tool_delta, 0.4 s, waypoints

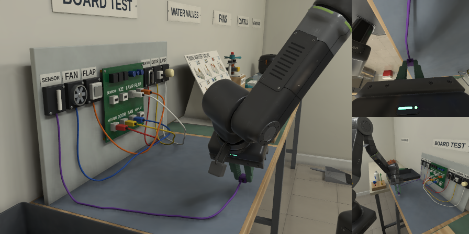R 153 308 698, 26 82 51, -89 0 46, 17. Camera 1230, 0 24 97, 100 -1 0

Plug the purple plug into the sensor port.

R467551443474500462483
